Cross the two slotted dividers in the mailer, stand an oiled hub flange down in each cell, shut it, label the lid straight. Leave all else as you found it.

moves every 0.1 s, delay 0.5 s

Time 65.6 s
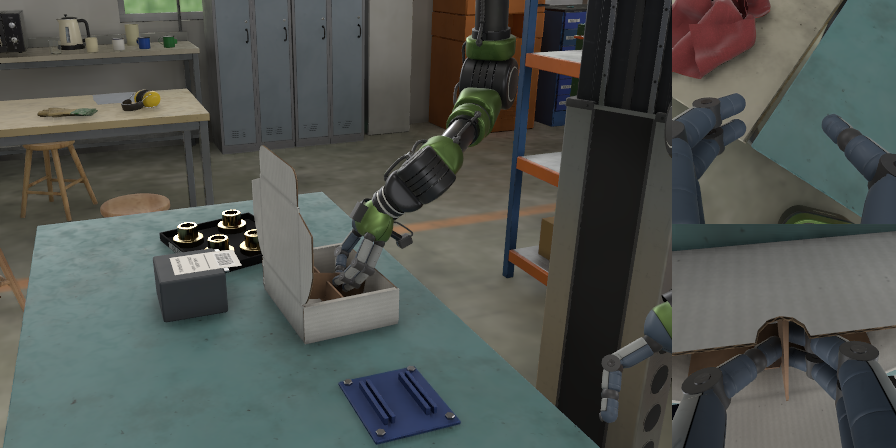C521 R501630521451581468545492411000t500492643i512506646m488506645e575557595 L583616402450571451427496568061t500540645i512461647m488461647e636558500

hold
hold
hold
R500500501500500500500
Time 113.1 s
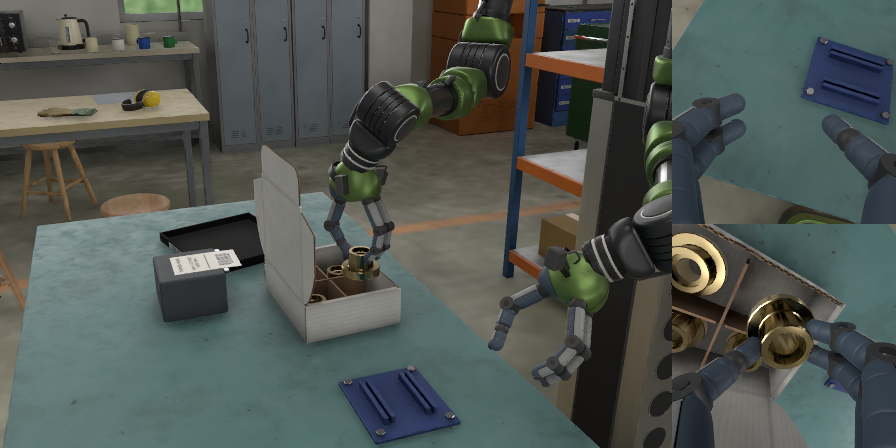C521 R509612511507598484583486447032t500476645i512525646m488524646e568549583 L558617438439572465446496584062t500540645i512461647m488461647e636558520

R500508501
R500519501
R501528501
R501531501
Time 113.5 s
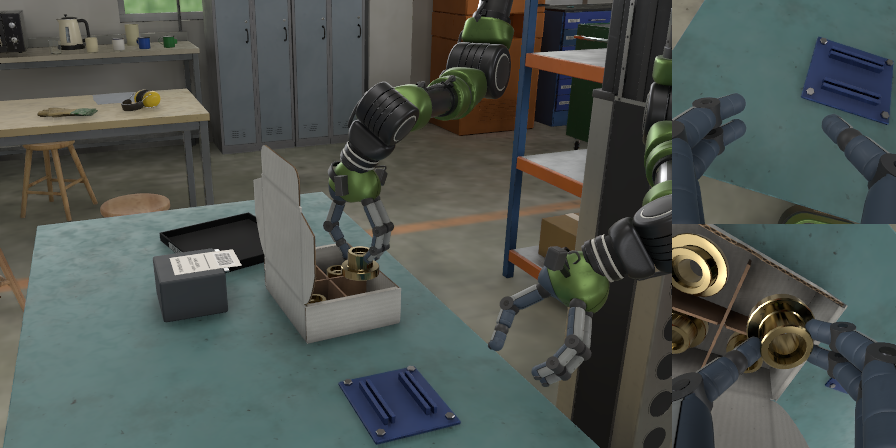C521 R509612512507598484583486447032t500476645i512525646m488524646e568549583 L558617438439572465446496584062t500540645i512461647m488461647e636558520

R501530501
R501527501
R501521501
R501515502
hold
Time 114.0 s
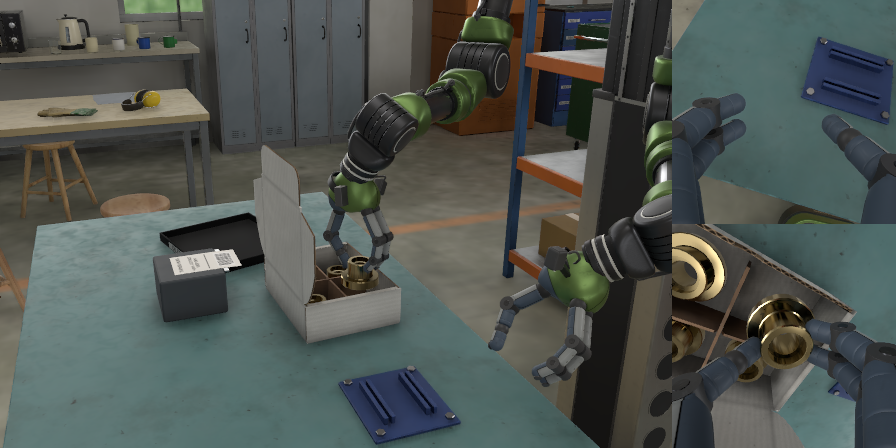C521 R509620512507599484583486447032t500476645i512525646m488524646e567549582 L558617438439572465446496584062t500540645i512461647m488461647e636558520

R500502501
R500499501
hold
hold
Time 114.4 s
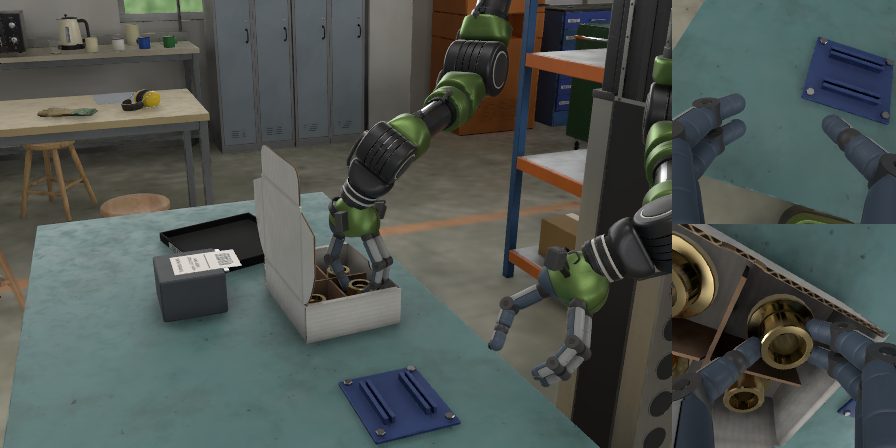C521 R509629511507598484583486447032t500476645i512525646m488524646e566547580 L558617438439572465446496584062t500540645i512461647m488461647e636558520

Rt500514496i500488497m500488497
Rt500499500i500499500m500499500
R501496501t500499500i500501500m500501500
R501492501t500498500i500503500m500503500
R500482501
